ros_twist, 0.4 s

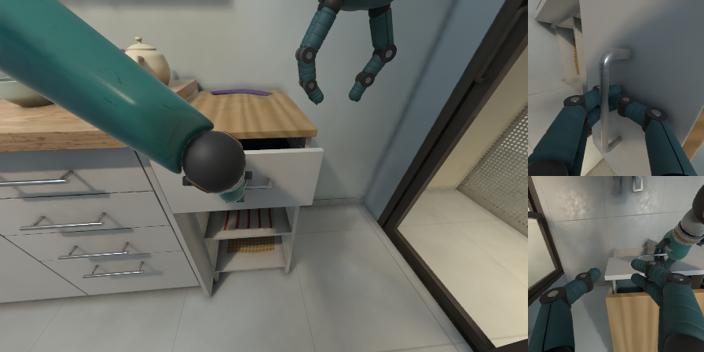R 467 -130 303, 0 0 -100, 1 100 0, 43, tips 0 -31 145, 12 29 147, -12 29 147. L 541 38 75, 70 0 -71, 71 0 70, 0, tips 0 -2 141, 12 -2 144, -12 -2 144. Base. Camera 195 -6 353, 80 -6 -59, -7 -100 0

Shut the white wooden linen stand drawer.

right_twist: {linear: {x: 0.000, y: 0.000, z: 0.000}, angular: {x: 0.00, y: 0.00, z: 0.00}}
right_gripper: {position: 0.043}
right_thumb: {thumb_x: 0.000, thumb_y: 0.000, thumb_z: 0.000}
right_index: {index_x: 0.000, index_y: 0.000, index_z: 0.000}
right_middle: {middle_x: 0.000, middle_y: 0.000, middle_z: 0.000}
left_twist: {linear: {x: 0.076, y: 0.000, z: -0.003}, angular: {x: 0.00, y: 0.00, z: 0.00}}
left_gripper: {position: 0.000}
left_thumb: {thumb_x: 0.000, thumb_y: 0.000, thumb_z: 0.000}
left_index: {index_x: 0.000, index_y: 0.000, index_z: 0.000}
left_middle: {middle_x: 0.000, middle_y: 0.000, middle_z: 0.000}
cmd_vel: {linear: {x: 0.000, y: 0.000}, angular: {z: 0.000}}
